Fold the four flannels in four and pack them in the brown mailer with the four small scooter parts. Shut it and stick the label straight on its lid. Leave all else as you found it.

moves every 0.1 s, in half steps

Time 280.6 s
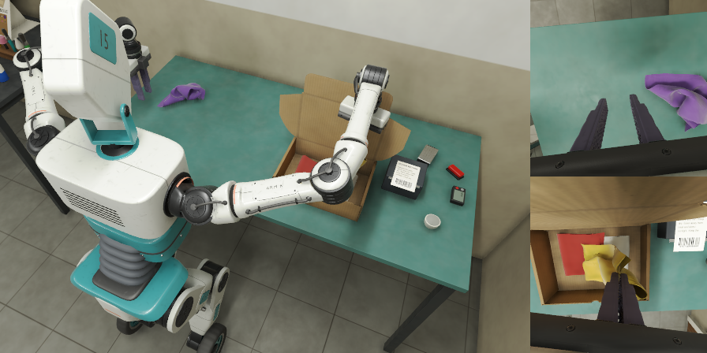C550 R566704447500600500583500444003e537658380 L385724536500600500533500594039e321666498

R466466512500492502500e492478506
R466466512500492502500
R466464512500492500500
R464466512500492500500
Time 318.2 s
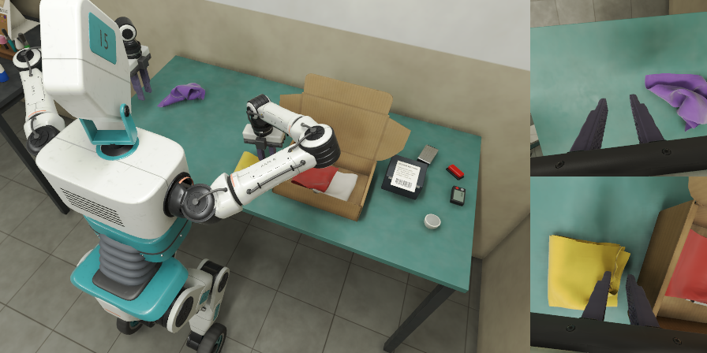C550 R504745465512599497595488471030e532657406 L385724536500600500533500594039e321666498

R487466503502502509500
R483472504502502509500
R479480503502502509500
R474486506502502507504
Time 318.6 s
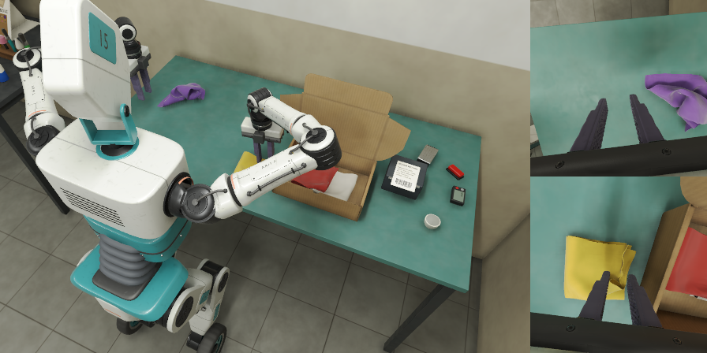C550 R499739466505600499595495469034e533656403 L385724536500600500533500594039e321666498

R463490510501502504500e490488514
R454492514501500504500e486486523
R447494516502500507500e485488527
R447496514502502507500
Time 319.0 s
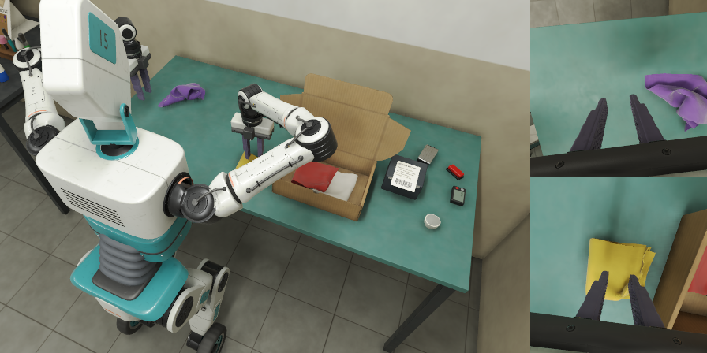C550 R489738469501600500595499469034e530653408 L385724536500600500534500594039e321665498

R465498508
R487500503
hold
hold
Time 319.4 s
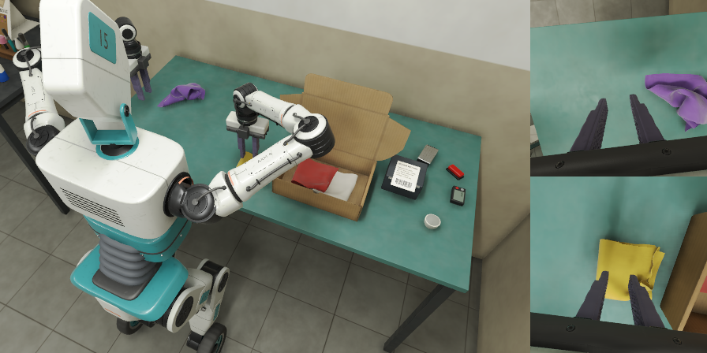C550 R486738469500600500595500468034e529653410 L385724536500600500534500594039e321665498

R485514505499500498500
R469528511496500491497
R466532512496500489500
R471528510498500491500
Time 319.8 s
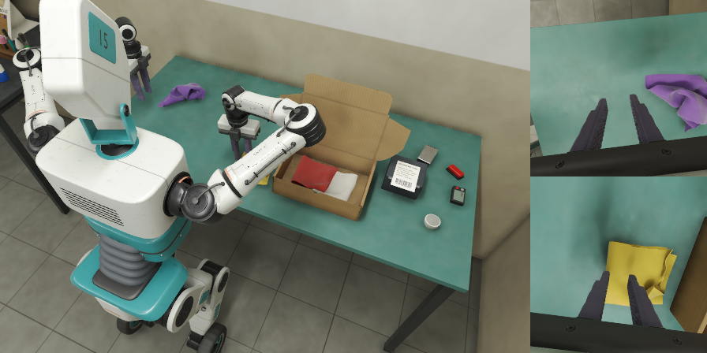C550 R480743472507600498595493468031e524652418 L385724536500600500533500594039e321665498

R480526506498500491500
R487524503498500491500
R493524502498500493500
R498522500
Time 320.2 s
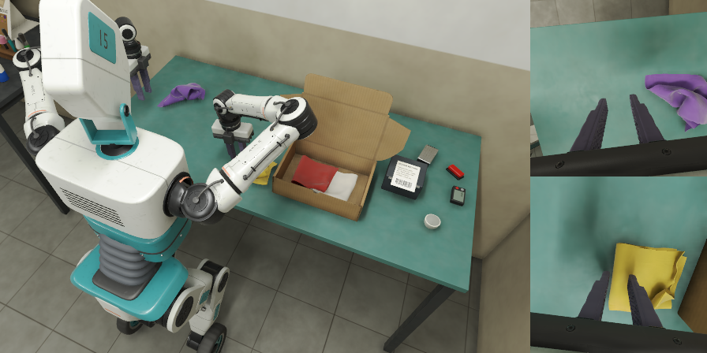C550 R478748472512599496594487468031e519653426 L385724536500600500533500594039e321665498

R500520500
R502518500
R502516500e500502502
R500510500
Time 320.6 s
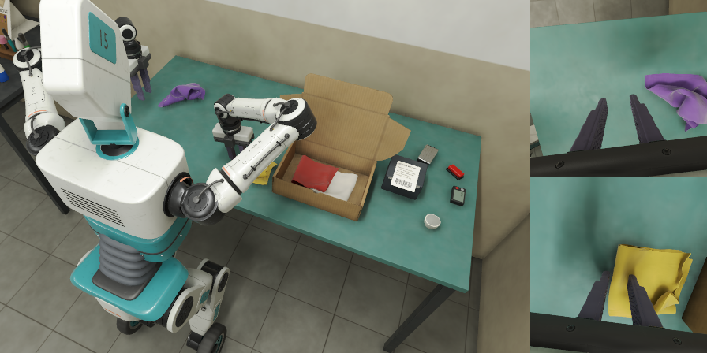C550 R478752472512599496594487468031e519655427 L385724536500600500534500594039e321665498

R498504500
hold
hold
R500502500500500502495
hold
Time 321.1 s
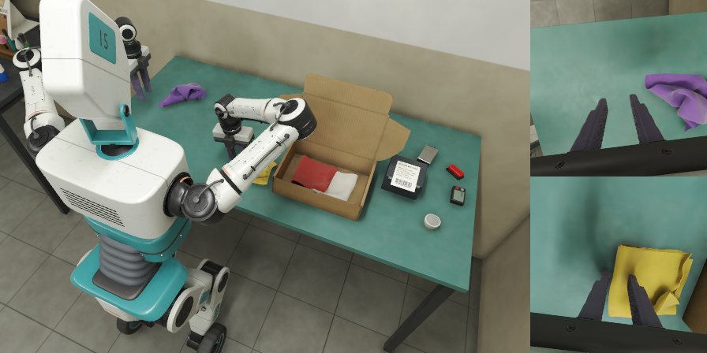C550 R478752472511599496594488468031e519655427 L385724536500600500533500594039e321665498

R500502500500500500500
hold
hold
hold
R500502500500500500494
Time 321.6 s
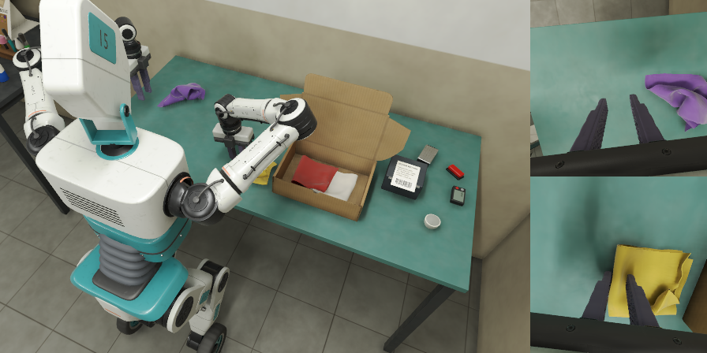C550 R478752472512599496594488468026e519655427 L385724536500600500533500594039e321665498

R502502499
R502502499500500498496
R505500497
R505500497498500500495
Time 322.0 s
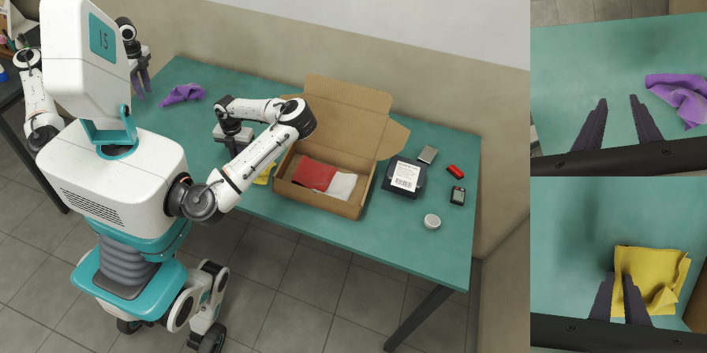C550 R479752472513599496594487468016e519655427 L385724536500600500533500594039e321665498

R504500499
R504500499500500500497
R504500499
R506500499500500500494
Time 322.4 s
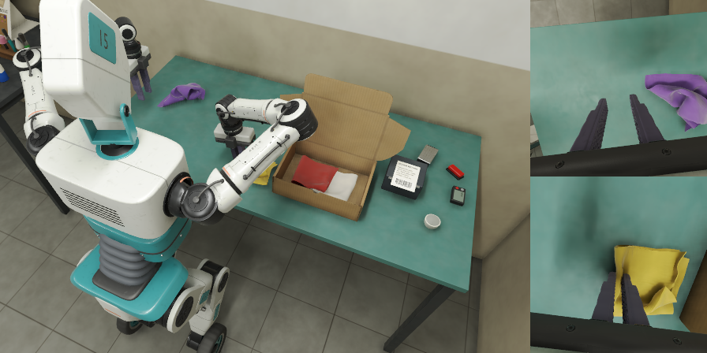C550 R480752472512599496594487468011e520655426 L385724536500600500533500594039e321665498

R506500499500500500494
R505500497500500500497
hold
R500500500500500500497
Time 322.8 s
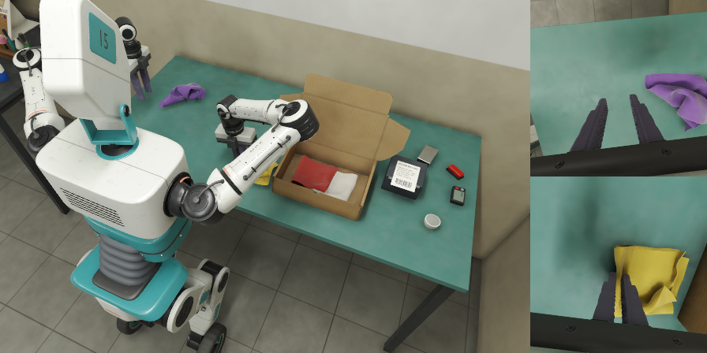C550 R480752471512599496594487468010e521655425 L385724536500600500533500594039e321665498

hold
R500500500
R502500499
hold
hold
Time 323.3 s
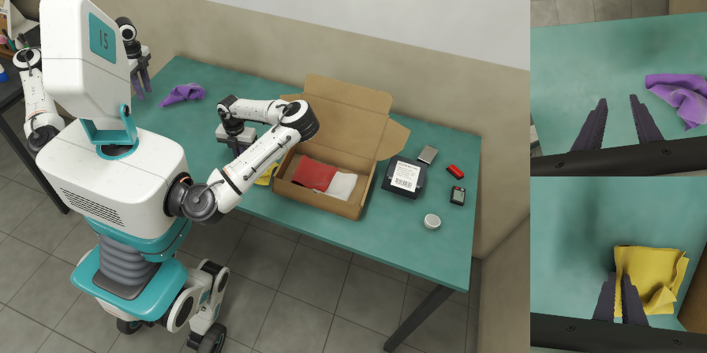C550 R481752471512599496594487468010e521655425 L385724536500600500533500594039e321665498

hold
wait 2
R502486500501500502500
R504472501501500504500
R504464499501502504500
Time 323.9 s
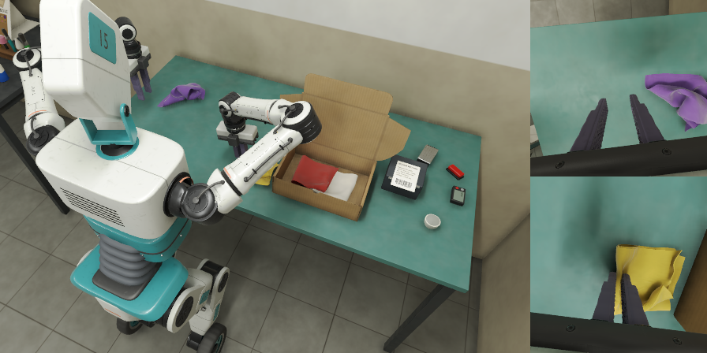C550 R481748471510599496594489468010e522654423 L385724536500600500534500594039e321665498

R506464499501502504500
R506464499501502504500
R506462501503502505500
R506460499501502504500e506484477
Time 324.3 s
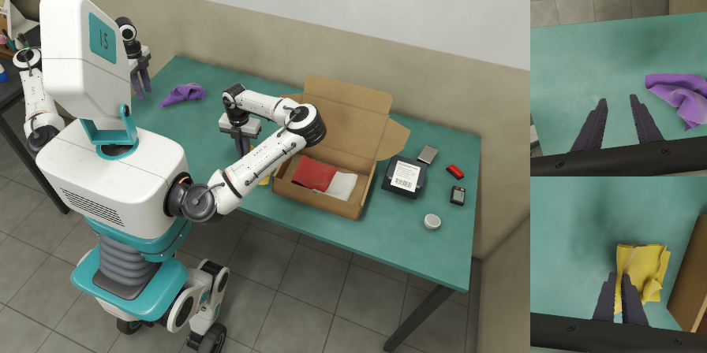C550 R483740471507600498594493466010e524652418 L385724536500600500533500594039e321665498

R508460500501502504500e503482478
R510458500
R510456500501504502500 L500500500
R512456503
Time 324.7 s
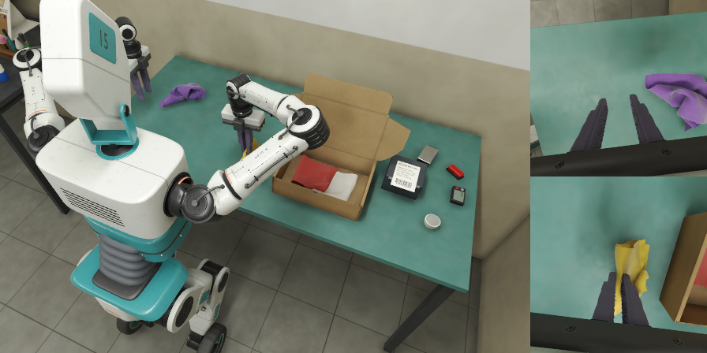C550 R485730471504600499593496464010e525649413 L385724536500600500533500594039e321665498

R512456503500502502500
R512456503499502504500
R514454503501504504500
R516456502501504502500
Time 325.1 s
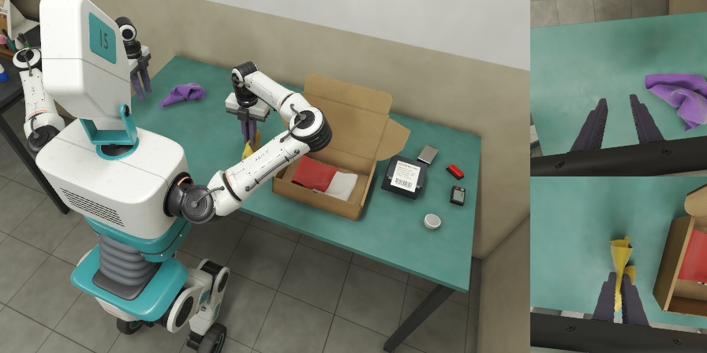C550 R488720472502600499593498462010e526647409 L385724536500600500534500594039e321666498

R516456502501504502500
R516456502e497486485
R518458502500502502500e497486487
R520460503e498490489
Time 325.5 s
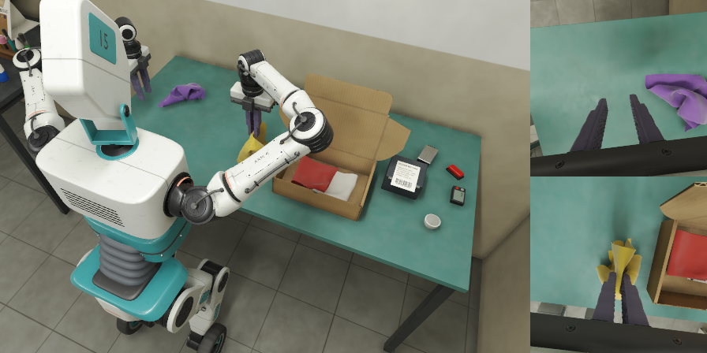C550 R491711472500600500592500460010e526645406 L385724536500600500533500594039e321666498

R522462501e498492489
R526462502
R529462501
R531464501
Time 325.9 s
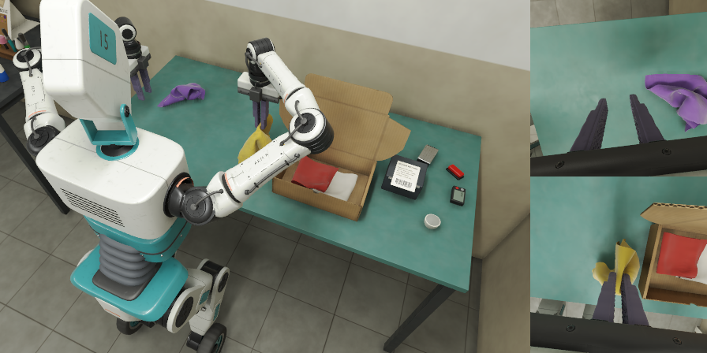C550 R497703472500600499592500461010e526643404 L385724536500600500533500594039e321666498

R531466501
R518478500
hold
hold
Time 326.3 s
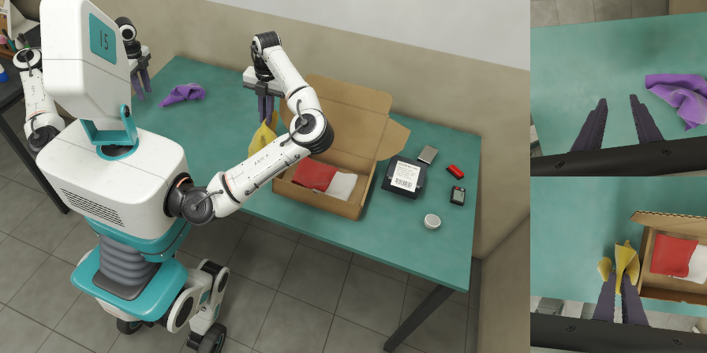C550 R500699473500600500592500461010e526643403 L385724536500600500533500594039e321666498

hold
hold
hold
hold
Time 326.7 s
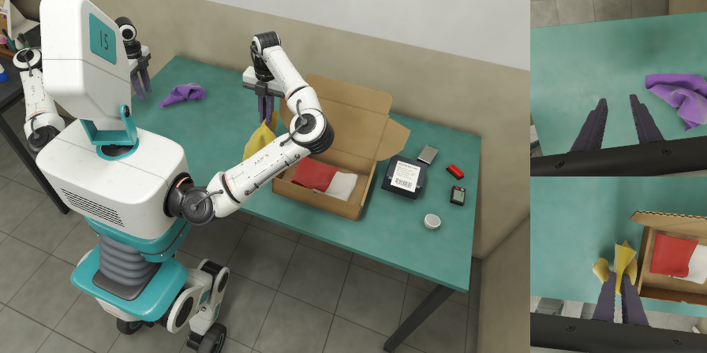C550 R500699473500600499592500461010e526643403 L385724536500600500533500594039e321666498

hold
hold
hold
hold
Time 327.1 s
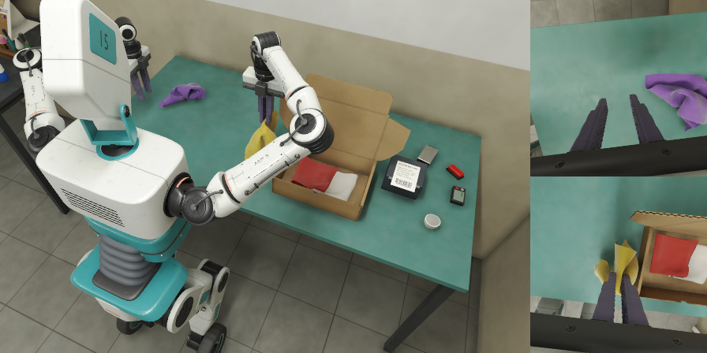C550 R500699473500600499592500461010e526643403 L385724536500600500533500594039e321666498

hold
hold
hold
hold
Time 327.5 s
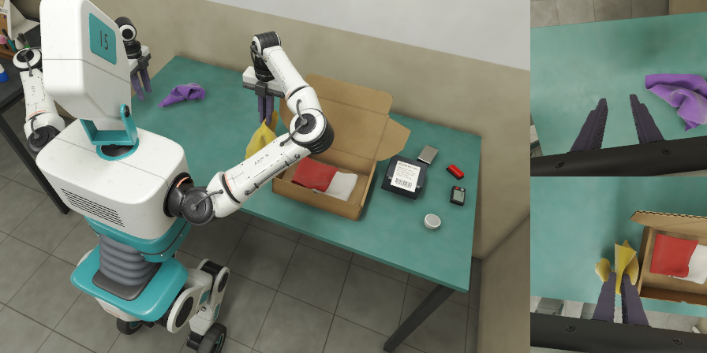C550 R500699473500600499592500461010e526643403 L385724536500600500533500594039e321666498

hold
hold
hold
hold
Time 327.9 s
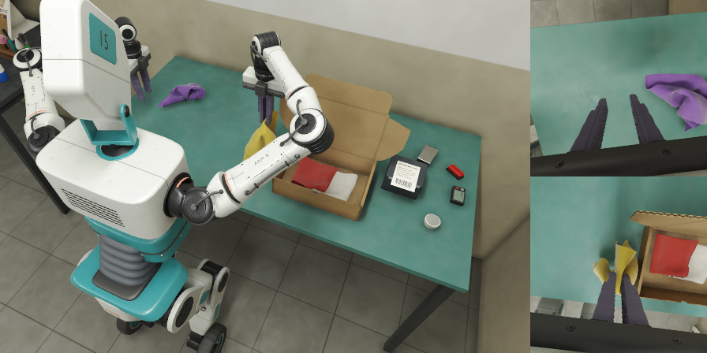C550 R500699473500600499592500461010e526643403 L385724536500600500533500594039e321666498

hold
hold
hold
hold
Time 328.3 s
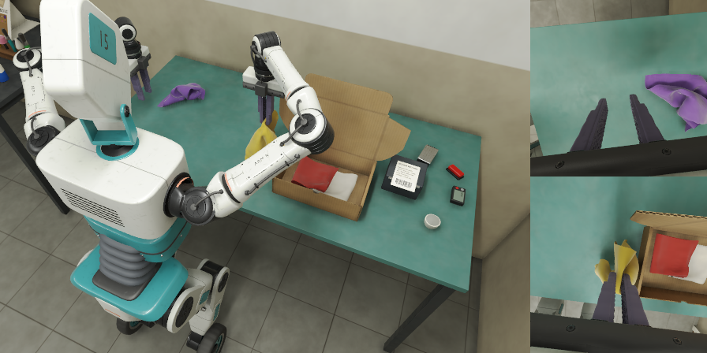C550 R500699473500600499592500461010e526643403 L385724536500600500533500594039e321666498

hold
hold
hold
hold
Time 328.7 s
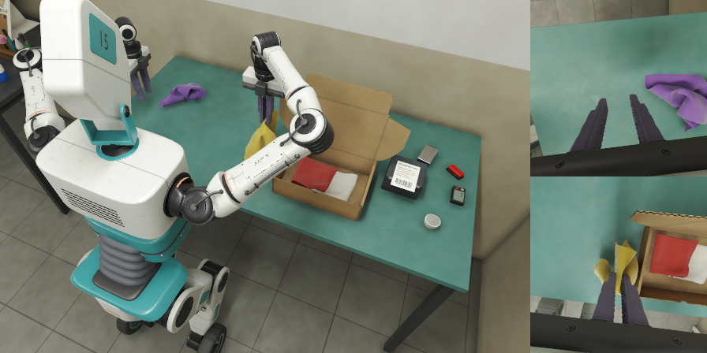C550 R500699473500600499592500461010e526643403 L385724536500600500533500594039e321666498

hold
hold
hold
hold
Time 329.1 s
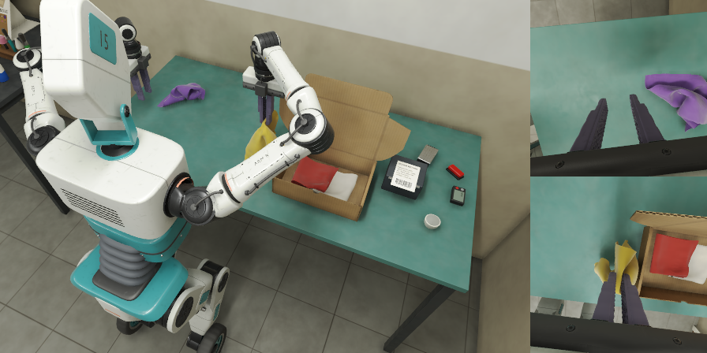C550 R500699473500600499592500461010e526643403 L385724536500600500533500594039e321666498

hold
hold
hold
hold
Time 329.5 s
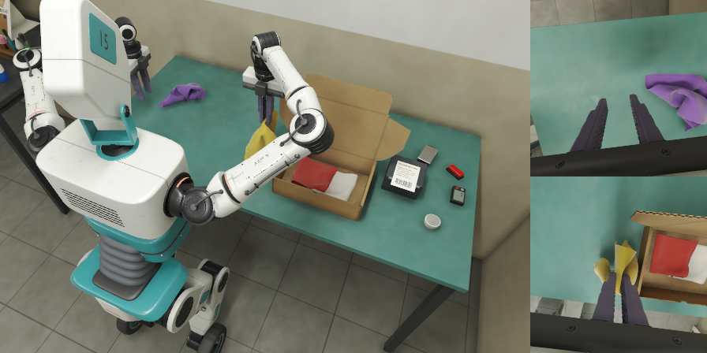C550 R500699473500600499592500461010e526643403 L385724536500600500533500594039e321666498

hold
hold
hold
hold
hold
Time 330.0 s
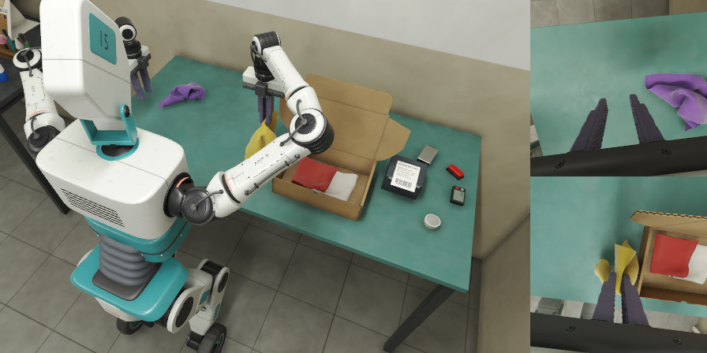C550 R500699473500600499592500461010e526643403 L385724536500600500533500594039e321666498

R486484505502510500500
R473470508502520500500
R465466510500522500500
R462470512500520500500
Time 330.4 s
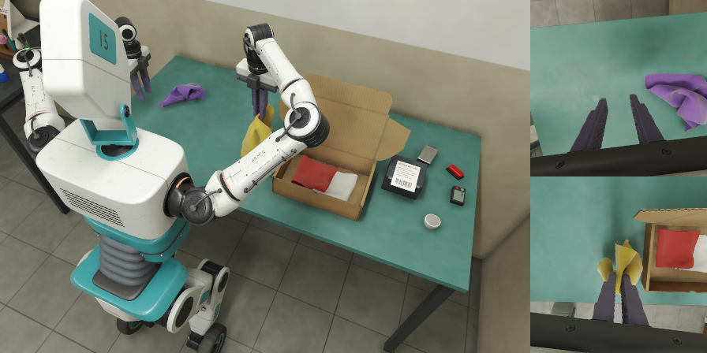C550 R495693474500600500586500449010e523640405 L385724536500600500533500594039e321666498

R462476514500520500500e473472516
R460484513500522500500
R457492515500526500500
R457498515500530502500
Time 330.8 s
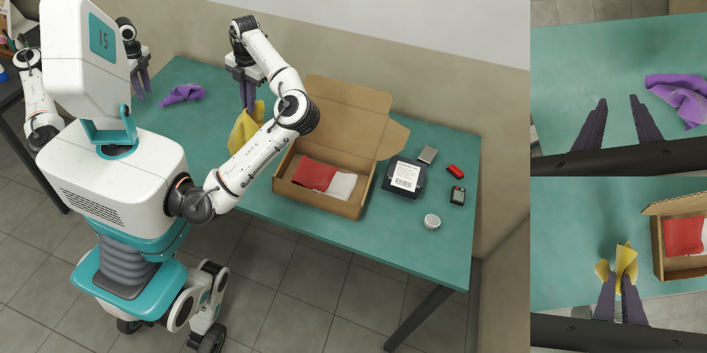C550 R486690477501600500575499434010e517634409 L385724536500600500533500594039e321665498

R455500516501532502500
R453500516502534500500
R451500515500534500500
R451500517500532500500e462480522
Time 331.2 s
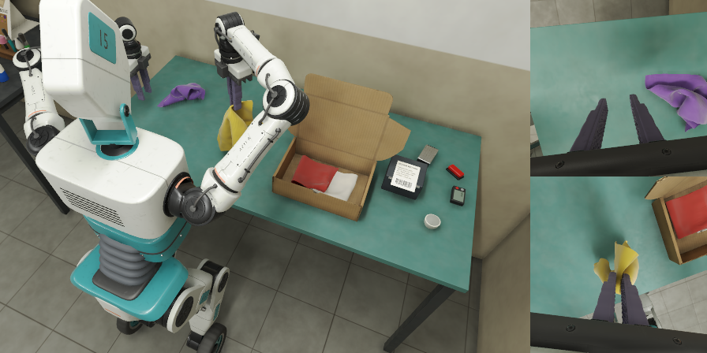C550 R475690481500600500556500417010e511631414 L385724536500600500533500594039e321665498

R450500519500532500500e460480521
R446500518500532500500e461484524
R446500520501532502500e460486523
R446500520501532502500
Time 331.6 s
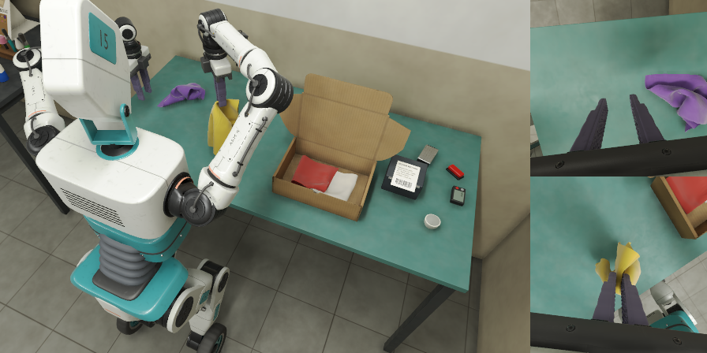C550 R464690485500600500534500406010e502627419 L385724536500600500533500594039e321666498

R442500519500534500500
R440500521500534500500
R439500522502532500500
R437500522502532500500
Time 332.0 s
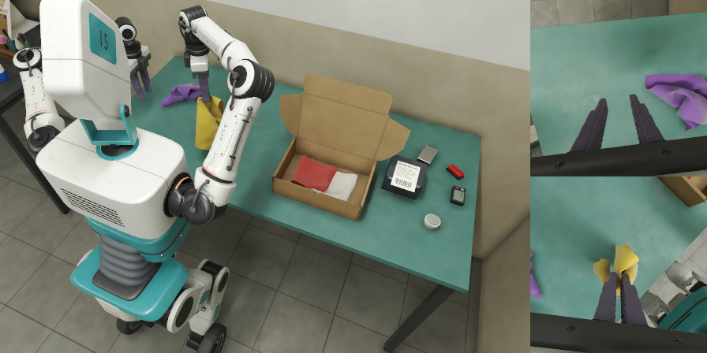C550 R451690489500600500509500400008e492626425 L385724536500600500533500594039e321666498

R437500522500532500500
R435500523500532502500e439496524
R433500523501532502500
R430500525502532500500
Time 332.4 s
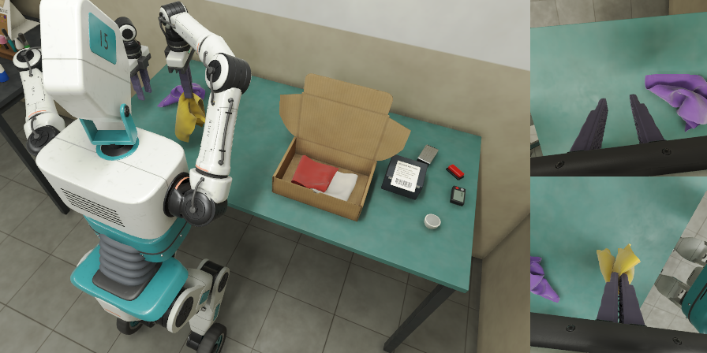C550 R436690494500600500484500401003e479625431 L385724536500600500533500594039e321666498

R428500526500532500495
R432500525500530500500
R459500515502518500500
R487500503502506500500
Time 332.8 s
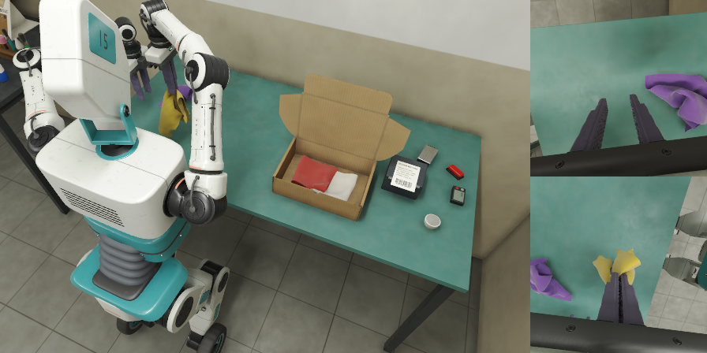C550 R425690498500600500467500406002e466628436 L385724536500600500533500594039e321666498

hold
hold
hold
hold
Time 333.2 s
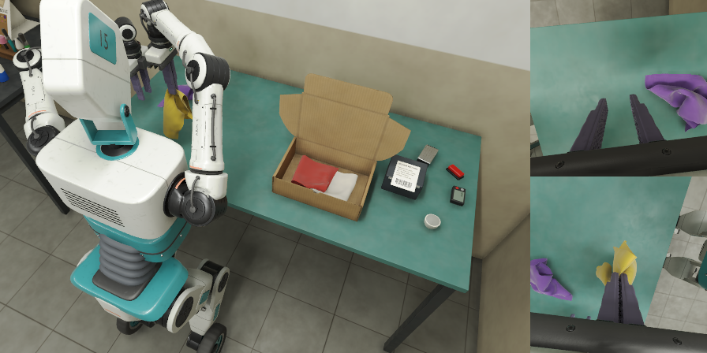C550 R425690498500600500467500406002e466628435 L385724536500600500533500594039e321666498

hold
hold
hold
hold
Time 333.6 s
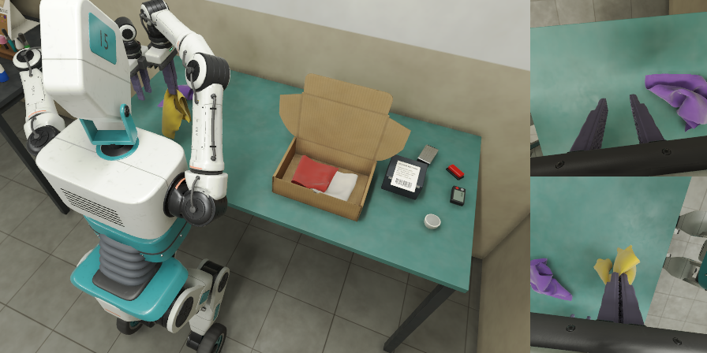C550 R425690498500600500467500406002e466628435 L385724536500600500533500594039e321666498

hold
hold
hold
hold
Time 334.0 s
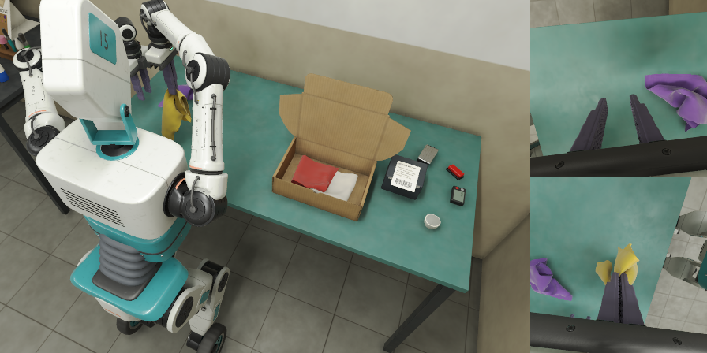C550 R425690498500600500467500406002e466628435 L385724536500600500533500594039e321666498

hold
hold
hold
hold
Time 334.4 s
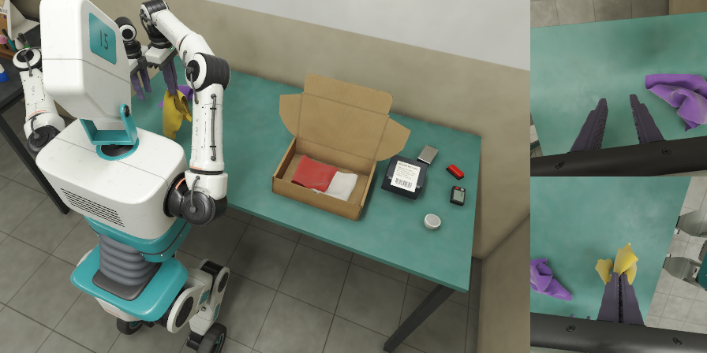C550 R425690498500600500467500406002e466628435 L385724536500600500533500594039e321666498

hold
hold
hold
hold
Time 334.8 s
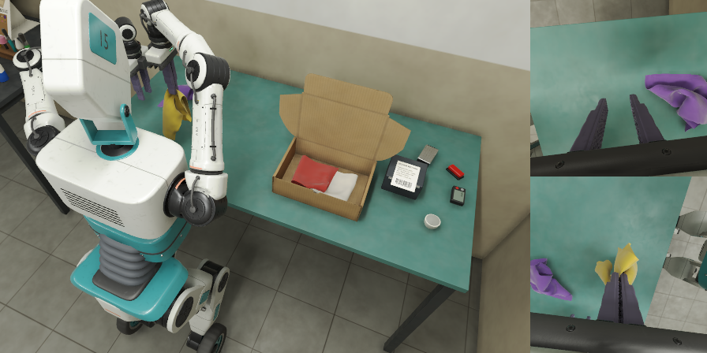C550 R425690498500600500467500406002e466628435 L385724536500600500533500594039e321666498

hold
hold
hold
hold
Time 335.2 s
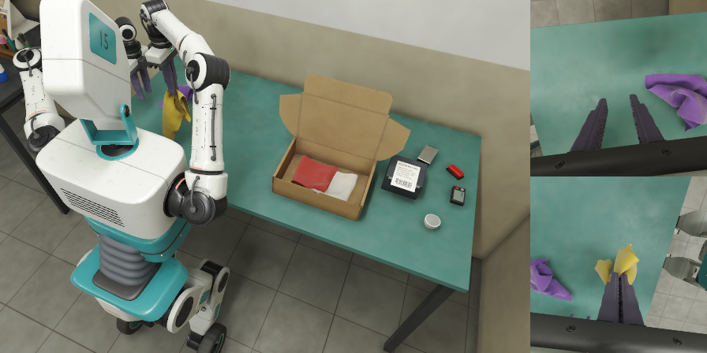C550 R425690498500600500467500406002e466628435 L385724536500600500533500594039e321666498

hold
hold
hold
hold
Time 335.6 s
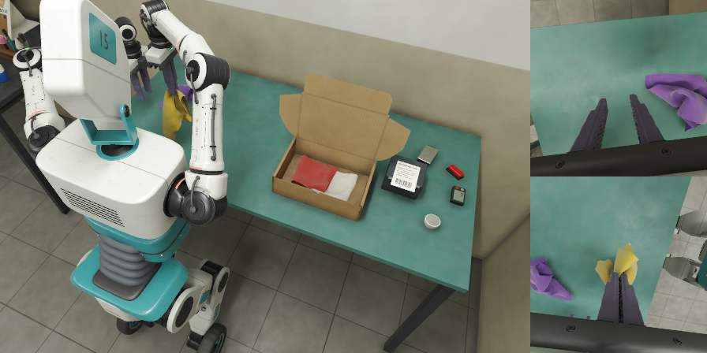C550 R425690498500600500467500406002e466628435 L385724536500600500533500594039e321666498

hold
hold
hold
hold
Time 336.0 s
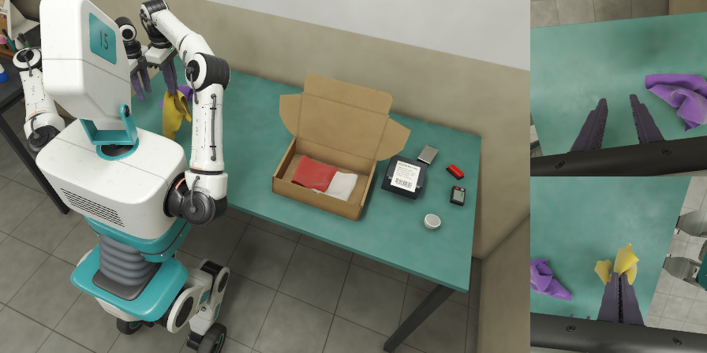C550 R425690498500600500467500406002e466628435 L385724536500600500533500594039e321666498

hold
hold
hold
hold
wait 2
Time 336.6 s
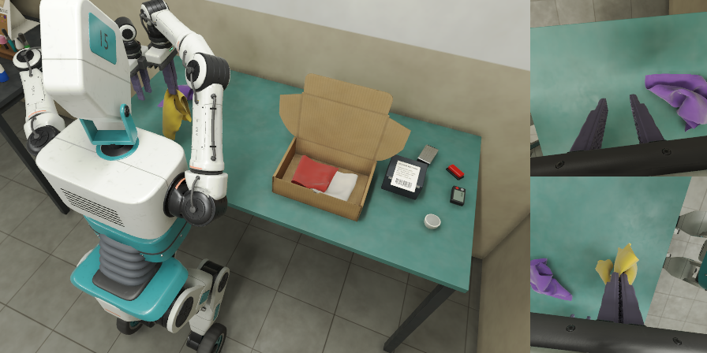C550 R425690498500600500467500406002e466628435 L385724536500600500533500594039e321666498

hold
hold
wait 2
R504510499
R509522498
